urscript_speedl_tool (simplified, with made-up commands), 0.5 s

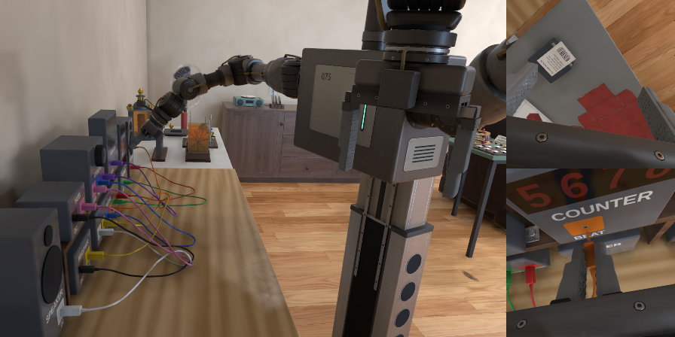R -422 352 1352, -67 74 -12, -16 1 99, 11. L 171 120 412, 0 100 0, 77 0 -64, 110. Base. Camera 534, 2 29 96, 100 -6 0

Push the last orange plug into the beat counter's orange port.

right: speedl(in_tool([0.047, -0.002, 0.039, -0.01, 0.00, -0.01]), a=5)
right: rq_move(255)
left: speedl(in_tool([0.000, 0.000, 0.000, 0.00, 0.00, 0.00]), a=5)
left: rq_move(0)
set_base([0.000, 0.000, -0.003])
